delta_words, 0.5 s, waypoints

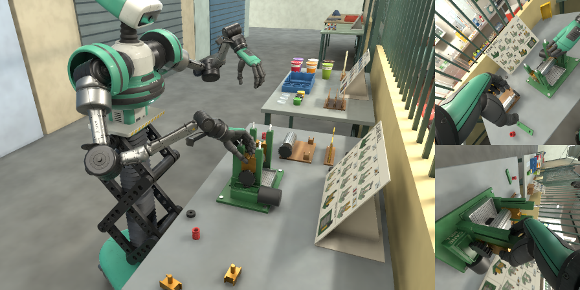R 99 551 1011, 62 73 -27, 32 8 95, 23, tips 15 27 125, 21 66 125, 4 65 126, -13 63 122, -27 61 109. L 126 370 1321, -1 100 -1, -76 0 65, 62, tips 15 -8 124, 21 -86 126, 4 -85 126, -12 -86 122, -28 -90 109. Base. Camera 706, 0 44 90, 100 1 0

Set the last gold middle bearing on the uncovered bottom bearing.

R left 1 down 13 tipnear 5 tipright 12 close 15t500525492i499487496m501492497r500497499 L right 0 close 1t500500500i500500500m500499500r500500500l500500500 B500500500
